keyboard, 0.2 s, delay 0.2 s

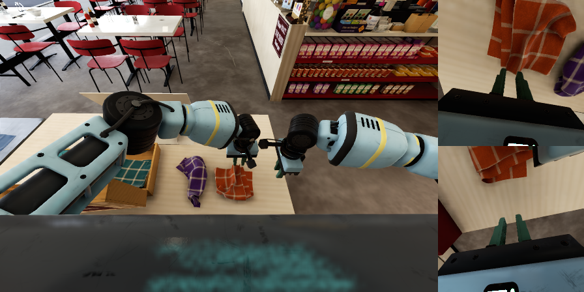R 216 508 287, 0 100 0, 1 0 100, 22. L 82 561 359, 0 100 5, -100 0 -1, 22. Base. Head 0 52. Camera 623, 0 78 62, 100 0 0

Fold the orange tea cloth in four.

L> d3 f3 w2
